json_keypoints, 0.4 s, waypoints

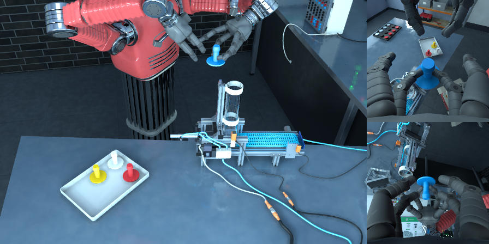R 466 -271 479, 25 50 -83, -89 45 0, 42, tips 18 -30 146, 18 28 146, -18 28 146, -18 -28 146. L 509 -199 456, -33 -78 -53, -92 39 0, 126, tips 18 75 146, 18 -70 148, -18 -15 149, -18 15 149. Camera 1057 -1157 1081, -44 61 -66, 81 58 0
{"right": {"points": [435.8, -331.4, 578.2, 493.5, -285.0, 478.7, 437.9, -257.2, 478.9], "thumb": [18.4, -30.1, 146.5], "index": [18.4, 28.1, 145.7], "middle": [-18.4, 28.1, 145.7], "ring": [-18.4, -28.1, 145.7]}, "left": {"points": [549.5, -105.9, 519.9, 442.4, -170.3, 455.7, 576.6, -227.9, 455.8], "thumb": [18.4, 75.1, 146.5], "index": [18.4, -70.0, 147.5], "middle": [-18.4, -14.9, 149.0], "ring": [-18.4, 15.4, 149.1]}}

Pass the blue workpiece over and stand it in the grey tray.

{"right": {"points": [440.8, -325.8, 576.9, 499.5, -276.8, 478.8, 440.4, -249.3, 478.9], "thumb": [18.4, -30.6, 146.9], "index": [18.4, 31.1, 145.9], "middle": [-18.4, 31.1, 145.9], "ring": [-18.4, -31.1, 145.9]}, "left": {"points": [540.3, -108.9, 520.0, 432.3, -171.9, 456.0, 565.9, -231.0, 455.4], "thumb": [18.4, 74.5, 146.9], "index": [18.4, -70.3, 147.4], "middle": [-18.4, -1.9, 144.6], "ring": [-18.4, 2.0, 144.6]}}
